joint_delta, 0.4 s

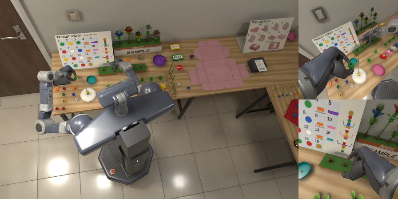R joints 26 18 -28 94 8 -66 39, 566 -186 106, 19 38 -91, 90 -44 0, 30, tips 15 16 125, 15 77 126, 6 43 74, -9 40 66, -22 39 60. L joints 46 64 -54 93 84 -85 9, 496 128 309, -25 -34 -91, -82 57 0, 10, tips 16 -28 124, 16 -61 125, 7 -45 65, -10 -42 58, -22 -41 52. Torso joints 592. Base. Camera -352 165 1685, 31 -27 -91, -50 -86 8

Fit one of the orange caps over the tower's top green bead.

R514529542450415510613501i500499500m500500499r500500499l500500500 L471516499491496512525490t501494499i501506498m500501500r500500500l501500501 B500500500
